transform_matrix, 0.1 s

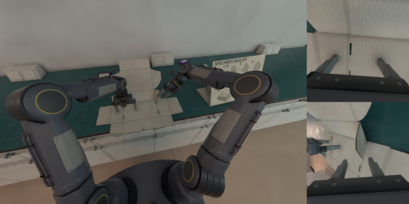R 516 -171 83, 3 62 -78, 24 -76 -60, 56. L 508 79 15, 0 0 -100, -3 -100 0, 110. Base. Camera 49 -17 573, 65 -13 -75, -20 -98 0
right matrix: 0.970 0.241 0.028 0.516 0.172 -0.762 0.624 -0.171 0.172 -0.601 -0.781 0.083; gripper: 0.056
left matrix: 1.000 -0.031 0.001 0.508 -0.031 -1.000 0.000 0.079 0.001 0.000 -1.000 0.015; gripper: 0.110
base: 0.000 0.000 0.000

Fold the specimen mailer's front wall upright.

right matrix: 0.931 0.361 0.053 0.497 0.275 -0.790 0.548 -0.176 0.240 -0.495 -0.835 0.088
left matrix: 0.999 -0.033 0.000 0.507 -0.033 -0.999 0.001 0.079 0.000 -0.001 -1.000 0.005
